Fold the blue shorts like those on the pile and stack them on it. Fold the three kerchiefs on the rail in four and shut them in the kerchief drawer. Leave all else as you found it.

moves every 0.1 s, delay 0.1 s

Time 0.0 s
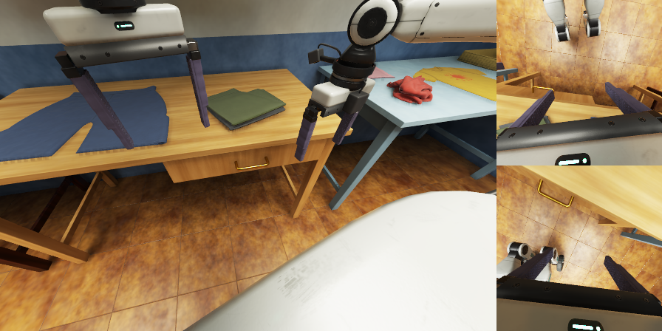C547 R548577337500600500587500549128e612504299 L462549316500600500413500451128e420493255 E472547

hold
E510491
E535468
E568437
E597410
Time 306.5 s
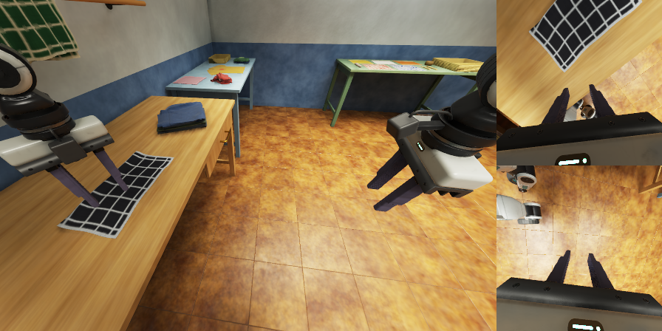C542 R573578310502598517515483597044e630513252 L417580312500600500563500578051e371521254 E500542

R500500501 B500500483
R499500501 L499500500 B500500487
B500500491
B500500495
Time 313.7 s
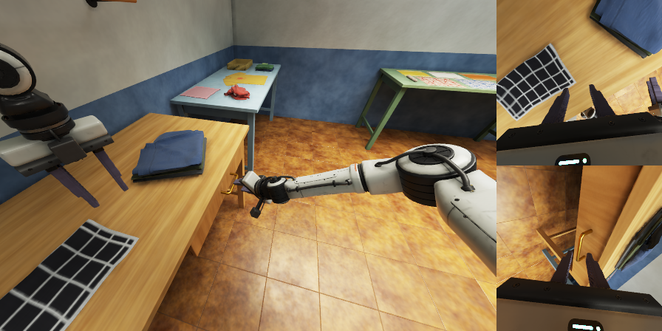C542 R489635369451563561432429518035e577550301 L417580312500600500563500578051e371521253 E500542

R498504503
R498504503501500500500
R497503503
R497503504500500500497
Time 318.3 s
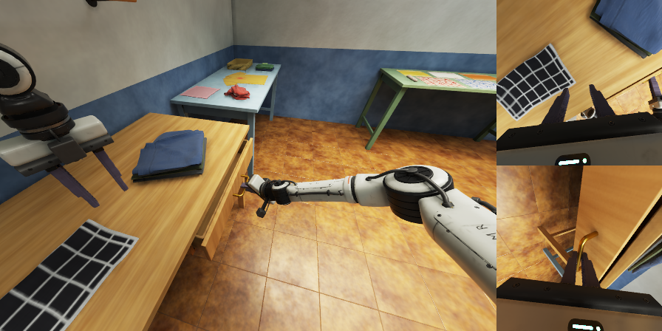C542 R495646376451562561431429516012e576560299 L417580312501600500563500578051e371521253 E500542

R529501493
R529501493
R528501493
R528501493
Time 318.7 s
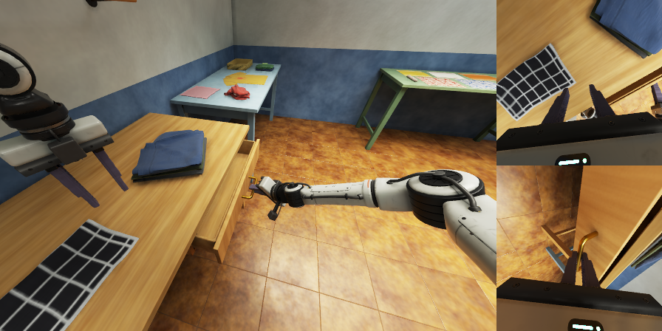C542 R505646373451562561431429516012e586560297 L417580312501600500563500578051e371521253 E500542

R529501493498502500500
R529501493
R529501493
R529501493
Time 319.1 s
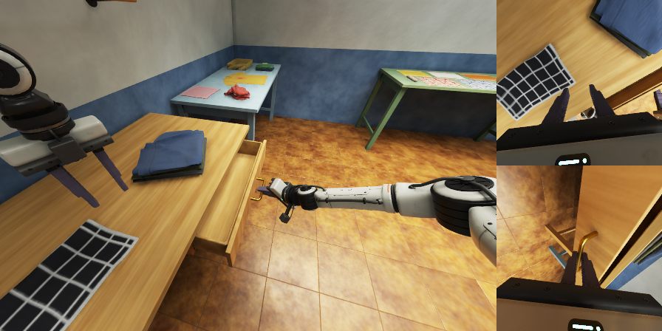C542 R514646371451562561432429516012e594559293 L417580312501600500563500578051e371521253 E500542

R529501493
R529501493
R530501493
R530501493
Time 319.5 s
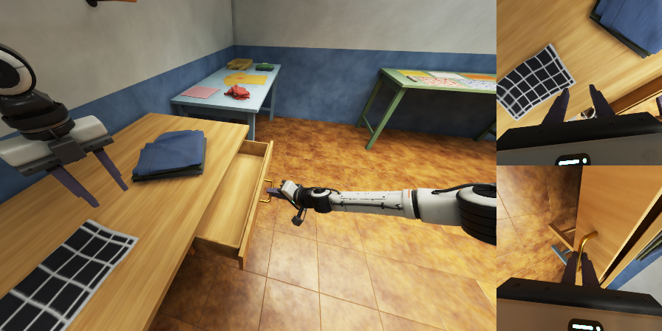C542 R524646369450562561432429516012e602559289 L417580312501600500563500578051e371521253 E500542

R530501493
R529501493
R529501493
R530501493
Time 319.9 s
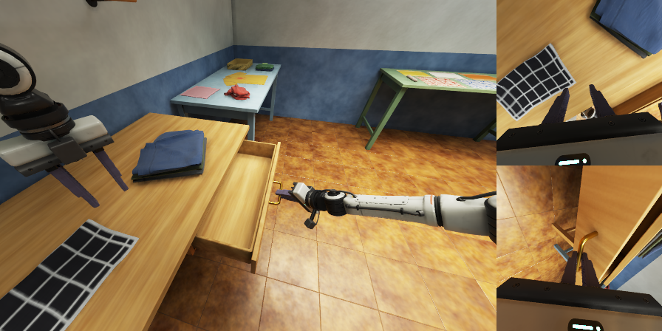C542 R533646366450562561432429516012e609558284 L417580312501600500563500578051e371521253 E500542

R530501493
R530502493
R530502493
R530502493
